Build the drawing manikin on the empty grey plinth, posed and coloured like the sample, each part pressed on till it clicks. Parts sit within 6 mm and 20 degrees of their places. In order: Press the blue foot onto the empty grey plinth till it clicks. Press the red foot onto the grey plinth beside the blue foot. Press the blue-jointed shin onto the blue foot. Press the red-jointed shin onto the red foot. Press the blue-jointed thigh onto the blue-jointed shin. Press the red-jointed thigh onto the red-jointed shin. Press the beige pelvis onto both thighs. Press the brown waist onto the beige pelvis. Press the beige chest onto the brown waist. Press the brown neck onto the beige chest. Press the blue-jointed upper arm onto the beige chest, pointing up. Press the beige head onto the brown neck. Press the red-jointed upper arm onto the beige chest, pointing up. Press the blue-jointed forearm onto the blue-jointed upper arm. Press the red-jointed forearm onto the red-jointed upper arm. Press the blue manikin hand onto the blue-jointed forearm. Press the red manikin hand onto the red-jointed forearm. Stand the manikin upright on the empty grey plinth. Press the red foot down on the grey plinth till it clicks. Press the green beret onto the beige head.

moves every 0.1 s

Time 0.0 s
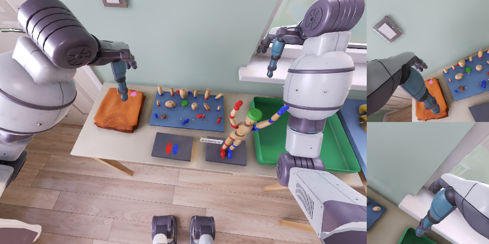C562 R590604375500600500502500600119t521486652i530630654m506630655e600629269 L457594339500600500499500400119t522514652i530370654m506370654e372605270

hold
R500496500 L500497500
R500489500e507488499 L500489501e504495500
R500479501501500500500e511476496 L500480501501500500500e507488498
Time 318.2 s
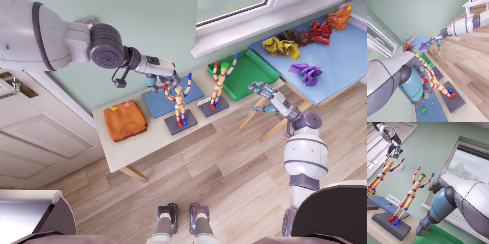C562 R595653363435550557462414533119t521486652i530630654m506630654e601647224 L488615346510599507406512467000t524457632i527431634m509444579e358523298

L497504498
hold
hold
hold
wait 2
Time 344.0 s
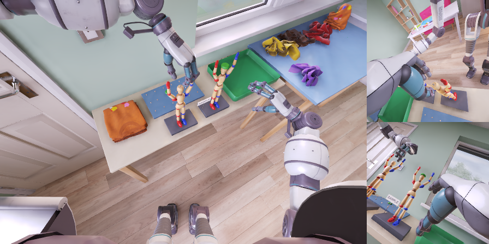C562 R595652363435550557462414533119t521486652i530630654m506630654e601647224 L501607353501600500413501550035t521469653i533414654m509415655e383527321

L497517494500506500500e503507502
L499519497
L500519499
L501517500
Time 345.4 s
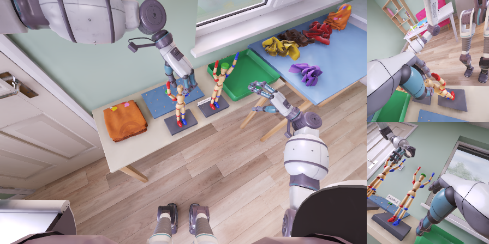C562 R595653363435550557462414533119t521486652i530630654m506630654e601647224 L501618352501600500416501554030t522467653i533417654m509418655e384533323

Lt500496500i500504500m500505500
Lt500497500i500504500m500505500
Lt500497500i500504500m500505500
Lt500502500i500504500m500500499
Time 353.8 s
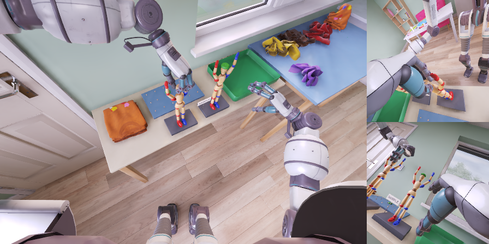C562 R595653363435550557462414533119t521486652i530630654m506630654e601647224 L498617350502600501416501555012t522460652i533433653m508422654e382533321

L499496500
L500496500
L500496500
L500495499e501493500
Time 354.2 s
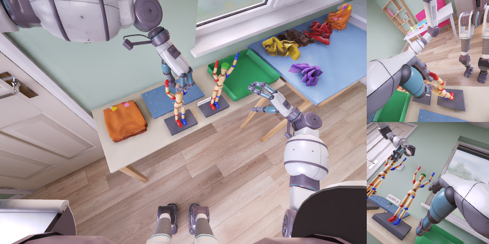C562 R595653363435550557462414533119t521486652i530630654m506630654e601647224 L498615350502600501416501554012t522460652i533433653m508422654e382532321

L500495499e501493500
L500495500e501496500
hold
hold
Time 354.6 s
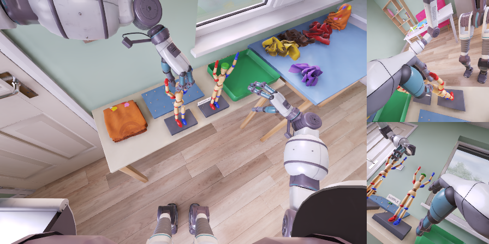C562 R595653363435550557462414533119t521486652i530630654m506630654e601648224 L498614351501600500416501555012t522460652i533433653m508422654e382531321

L500501500
L500503500
L500504500
L500503500
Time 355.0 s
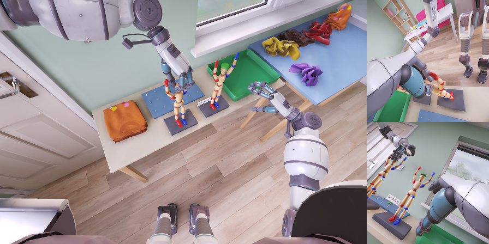C562 R595653363435550557462414533119t521486652i530630654m506630654e601647224 L498615350502600500416501554012t522460652i533433653m508422654e382531321

L500503500
L500503500
hold
hold
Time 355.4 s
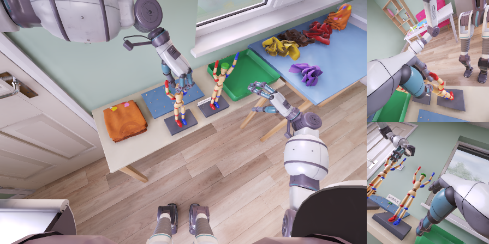C562 R595653363435550557462414533119t521486652i530630654m506630654e601647224 L498616351502600500416501554012t522460652i533433653m508422654e382532321

hold
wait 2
L501500500500501500500
L502500500500503500500
L502499500500505499500
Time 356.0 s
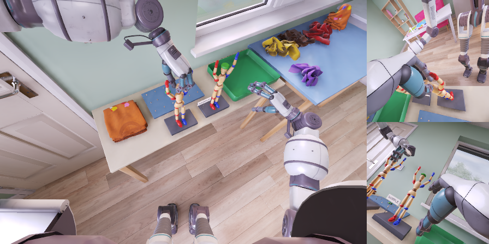C562 R595653363435550557462414533119t521486652i530630654m506630654e601647224 L499616351502600500418501557012t522460652i533433653m508422654e383532321

L502499500500505499500
L501500500500504499500
hold
hold
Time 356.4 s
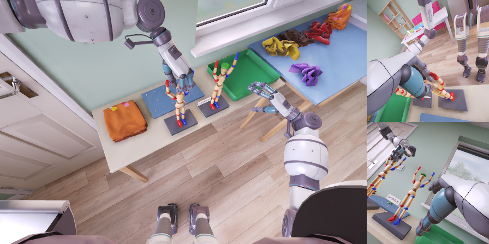C562 R595653363435550557462414533119t521486652i530630654m506630654e601647224 L499616351503600500420502561012t522460652i533433653m508422654e383534322

L500499500
hold
hold
hold
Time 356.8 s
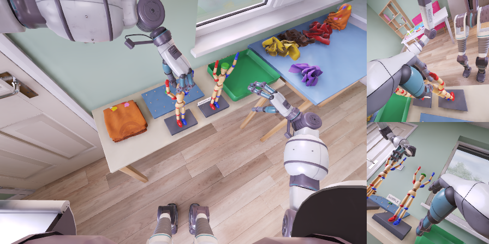C562 R595653363435550557462414533119t521486652i530630654m506630654e601647224 L499616351503600500420502561012t522460652i533433653m508422654e383533322

hold
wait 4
L500500501
L500500501499499499500
L499501501
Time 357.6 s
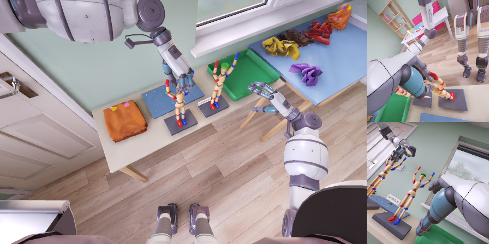C562 R595653363435550557462414533119t521486652i530630654m506630654e601647224 L499616351503600500420503560012t522460652i533433653m508422654e383534322

hold
Li498512495m499519491
hold
hold
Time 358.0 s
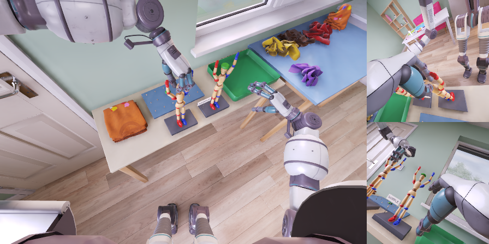C562 R595653363435550557462414533119t521486652i530630654m506630654e601648224 L499616351504600500420503560012t522460652i534434652m508421654e383534322

Lt503469488
hold
hold
hold
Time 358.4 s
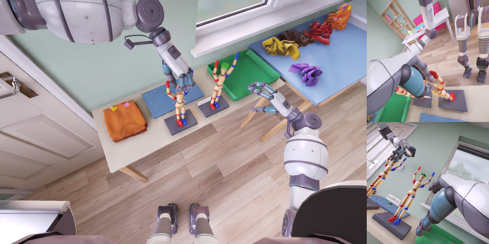C562 R595653363435550557462414533119t521486652i530630654m506630654e601647224 L499616351504600500420503560011t522459652i534435652m507421654e383534322

hold
Lt502471488i497508497m500521491
hold
Lt502469488i497510497m500523490
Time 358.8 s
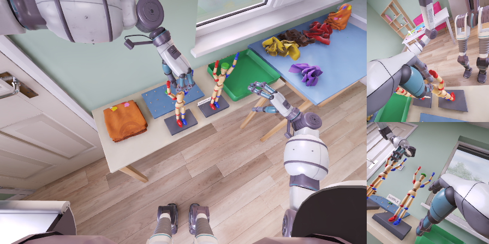C562 R595653363435550557462414533119t521486652i530630654m506630654e601647224 L499616351504600500420503560009t523458652i533436652m507421654e383534322

hold
Lm500525489
L500499500
L500499500500501500500
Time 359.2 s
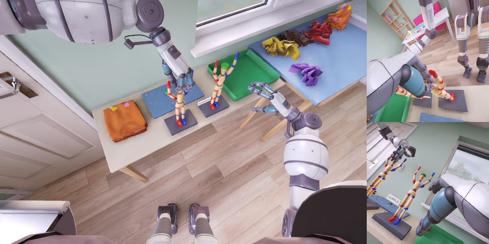C562 R595653363435550557462414533119t521486652i530630654m506630654e601647224 L499616351504600500420503560007t523457652i532439652m507420655e383534322

L500498500499502499500
L500498500499503499500
L499499500499503499500t500470487i499506497m501526487
hold
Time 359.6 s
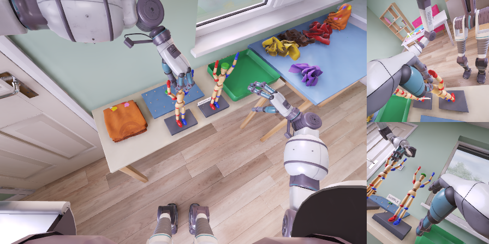C562 R595653363435550557462414533119t521486652i530630654m506630654e601647224 L499616351505600498422505563007t523457652i532439652m509420655e383535322

L500500500
Li499502499
L500501500t505476490i497512496m497507499
Li498512495
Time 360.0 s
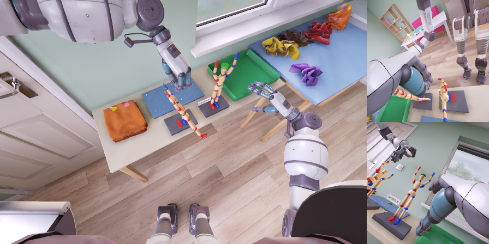C562 R595653363435550557462414533119t521486652i530630654m506630654e601647224 L499616351505600498422505563000t520448649i532438652m511436649e384535322

Li498513494m497509497
Lt502507504i502497502m500496504
Lt501503504m500498504
Lt501501503m500499503
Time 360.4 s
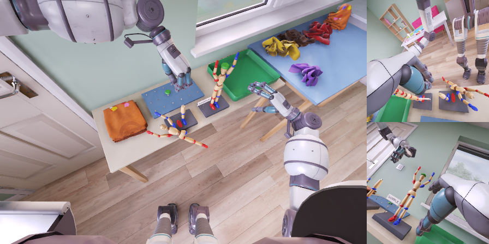C562 R595653363435550557462414533119t521486652i530630654m506630654e601647224 L499616351505600498422505563000t521451652i534437654m509434654e384536322

Lt501499500i499500500m500500501
Lt502484494i498508497m499507496
Lt504471487i496514494m499514493
Lt504472488m499513493
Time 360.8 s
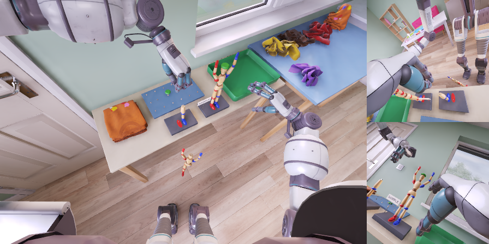C562 R595653363435550557462414533119t521486652i530630654m506630654e601648224 L499616351505600498422505563000t521446652i533438654m509436653e383536322

Lt503481492i497510496m499508496
Lt502489496i499506498m499504498
Lt501496498i500502499m499501500
Lt500503500i501499500m500498501
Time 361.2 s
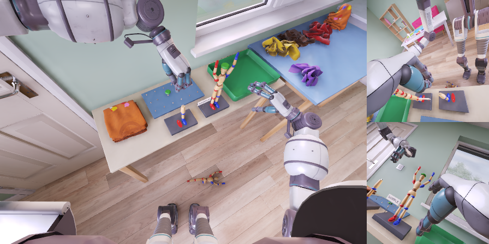C562 R595653363435550557462414533119t521486652i530630654m506630654e601648224 L499616351505600498422505563000t521447652i533437655m508436653e384536322

hold
hold
hold
hold
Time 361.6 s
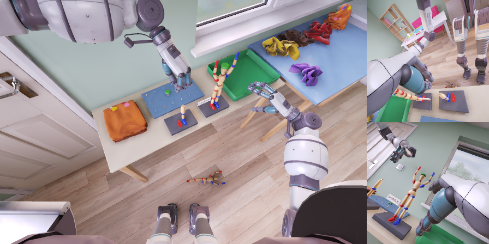C562 R595653363435550557462414533119t521486652i530630654m506630654e601648224 L499616351505600498422505563000t521449652i534436655m508435654e383536322

Lt500499500i500501500
Lt501486495i498507497m499506497
Lt503473488i496514494m499512493 B497499500
Lt502479492i497510496m499510495 B500500500
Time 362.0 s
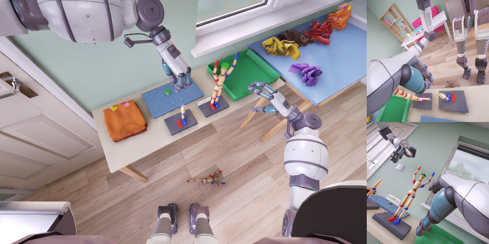C562 R595653363435550557462414533119t521486652i530630654m506630654e601647224 L499616351505600498422505563000t520445651i534437654m508436653e384535322

Lt502488496i499506498m500505498
Lt501496498i500502499m500502499
Lt500503500i500499500m500498500
Lt500504500m500498500
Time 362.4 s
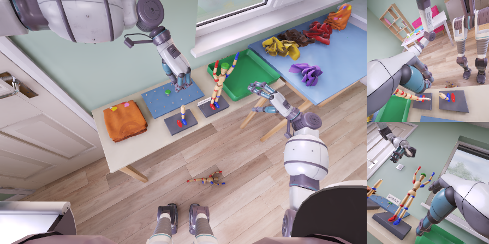C562 R595653363435550557462414533119t521486652i530630654m506630654e601647224 L499616351505600498422505563000t521446651i535436654m508435654e384536322

Lm500499501
hold
hold
Lt501500501
